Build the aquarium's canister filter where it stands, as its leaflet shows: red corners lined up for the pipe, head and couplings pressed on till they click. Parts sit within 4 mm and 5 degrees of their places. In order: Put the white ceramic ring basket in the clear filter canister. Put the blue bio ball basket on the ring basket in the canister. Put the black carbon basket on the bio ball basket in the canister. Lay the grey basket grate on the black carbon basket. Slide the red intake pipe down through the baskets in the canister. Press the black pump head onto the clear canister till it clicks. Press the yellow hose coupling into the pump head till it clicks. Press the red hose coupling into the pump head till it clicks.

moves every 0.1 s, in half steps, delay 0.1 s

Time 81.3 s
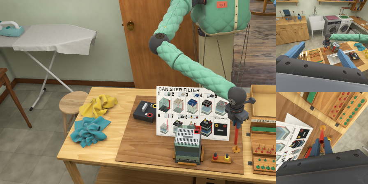C540 R584799515509599505553500416014e497719606 L650677583452543423420514558110e758746637

R404416515
R394416516
R390420518
R390424518
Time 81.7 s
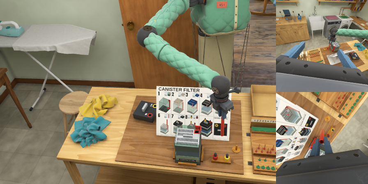C540 R564782519509599505554500416014e482710614 L650677583452543423420514558110e758747637

R396432517
R403442516
R418458515e470484524
R437478512e482496514
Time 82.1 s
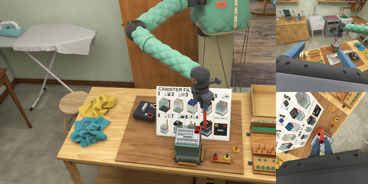C540 R542769522509599505554500416014e467705624 L650677583452543423420514558110e758747637

R457496508e492508506
R479522506e504518495
R493538504e512524489
R501536502e517524485
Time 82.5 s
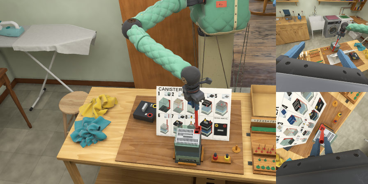C540 R534771523509599506554500416014e462705628 L649677583452543423420514558110e758747637

R501524502e517518485
R502510504e516508487
Re516506487
hold
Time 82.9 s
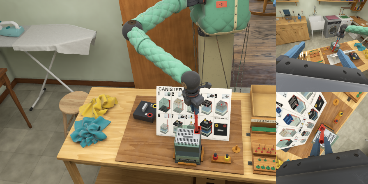C540 R534777523509599506554500416014e462707628 L649677583452543423420514558110e758747637

hold
hold
hold
R504498503
R505498502
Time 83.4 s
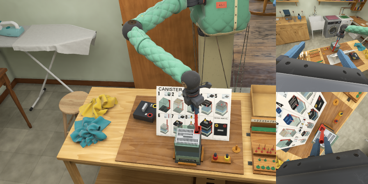C540 R534776523509599506554500416014e462707628 L650677583452543423420514558110e758747636

hold
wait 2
R502498504
R503500505
R503504505
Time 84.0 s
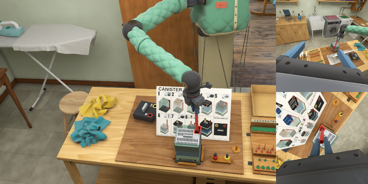C540 R535777523509599506554500416014e462707628 L650677583452543423420514558110e758747636

R502506504
R502508504
R502508504
R502506504
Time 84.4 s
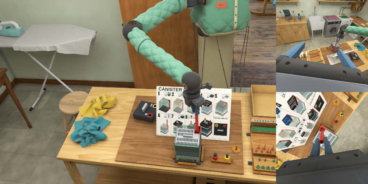C540 R535779523509599506554500416014e462708628 L650677583452543423420514558110e758747636

R501506502
R503506501
R503508501
R502506504
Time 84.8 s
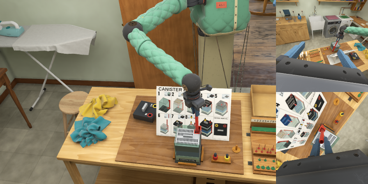C540 R535781523509599506554500416014e462709628 L650677583452543423420514558110e758747636

hold
hold
hold
hold
hold
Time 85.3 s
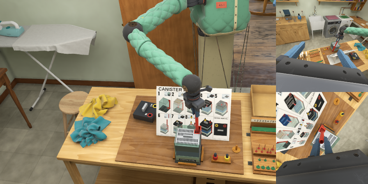C540 R535782523509599506554500416014e462709628 L650677583452543423420514558110e758747636

R501494502
hold
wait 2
R502512504
R502528504
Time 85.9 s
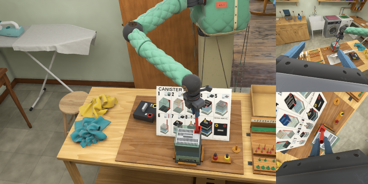C540 R535782523509599506554500416014e462709628 L650677583452543423420514558110e758747636

R501546502
R501558502
R501564502
R502564504
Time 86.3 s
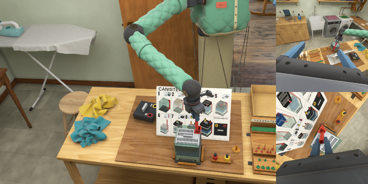C540 R535791523509599506554500416014e463714627 L650677583452543423420514558110e758747636

R501562502e526532480
R501560502e525530483
R501550502e525532483
R502538504e523524484
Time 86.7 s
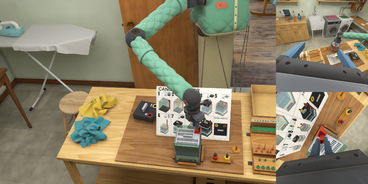C540 R535806523509599506554500416014e465719626 L650677583452543423420514558110e758747636

R502530504e523522484
R503516501
R501508502
hold
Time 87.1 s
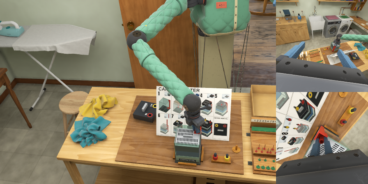C540 R535813523509599506554500416014e466722625 L650677583452543423420514558110e758747636

hold
hold
R502496504500500500510
R502496504500500500506
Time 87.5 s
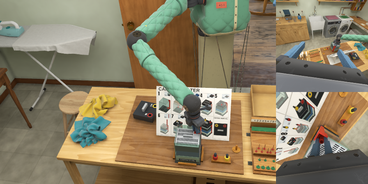C540 R535813523509599505554500416016e466722625 L650677583452543423420514558110e758747636

R501496502
hold
hold
hold
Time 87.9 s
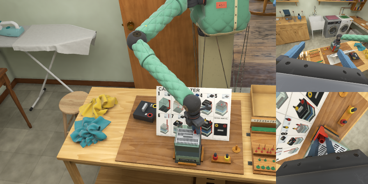C540 R535813523509599506554500416021e466722625 L650677583452543423420514558110e758747636

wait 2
R502488504
R502474504
R500456504
R497438511500502500500
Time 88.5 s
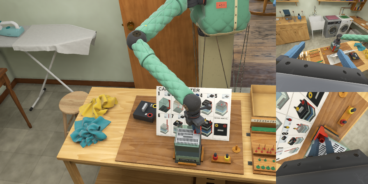C540 R535811523509599506554500416020e465721625 L650677583452543423420514558110e758747636

R490422528499510498500
R480408549501520497500
R475400565504532494500
R468396577504546491500e442466557 Le496512500
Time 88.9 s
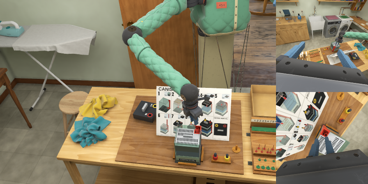C540 R533797528510599505547499412020e458715631 L650677583452543423420514558110e758747636

R464404584505558488500e434472572
R462408587504564487500e432478582
R460418593502566486500e429484595
R455426597500566487500e431490603
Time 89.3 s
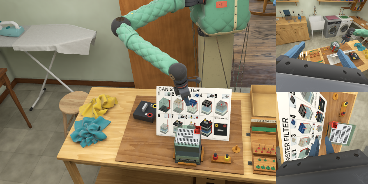C540 R525776545519598501510499401020e442708649 L649677584452543423420514558110e757747637

R451434602500566487500e431494616
R448446605497566486500
R444464610495566487500
R440478612495568487500
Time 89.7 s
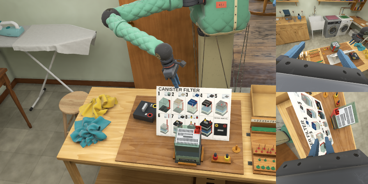C540 R515763566526596488463498407020e427707676 L649677583452543423420514558110e757747636

R436496612494568488500
R436516607492566488500
R435536601491566491500
R434552595489568492500
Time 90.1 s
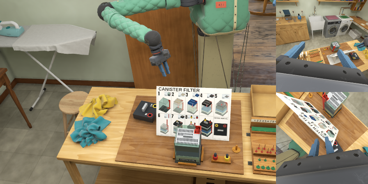C540 R501762588524592470423499436020e417711710 L649677584452543423420514558110e758747637

R435570583488568495500e497518621
R436586573487568496500e503516602
R440594558487564497500e505512567
R439604547488566499500
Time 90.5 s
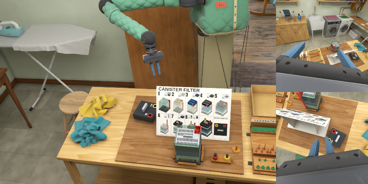C540 R487777606509588453402500480020e416715738 L650677584452543423420514558110e758748637

R442612532488562499500
R447618518487558502500
R453614504490548503500
R459606490493534504500
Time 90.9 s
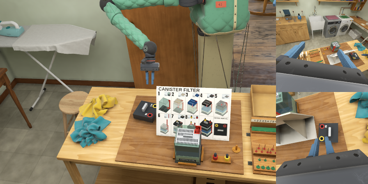C540 R475800613487584447403501524020e416715743 L650677583452543423420514558110e757748637

R469586480496520502500
R476570476498512501500
R485546479
R492530484
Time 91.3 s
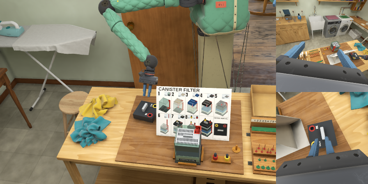C540 R467822608476582447409501542020e415716727 L649677583452543423420514558110e757748637

R496514493
hold
hold
hold
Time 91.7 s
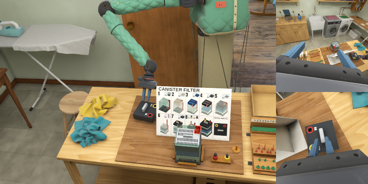C540 R466825607476582447409501542020e416716725 L649677583452543423420514558110e758748637

hold
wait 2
R502496499
hold
hold
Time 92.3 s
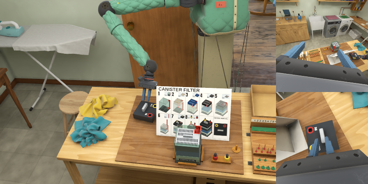C540 R466825606476582447409501542020e416716725 L649677583452543423420514558110e758748637

hold
R497508495501502502515
R493522486
R489536479
R488540477
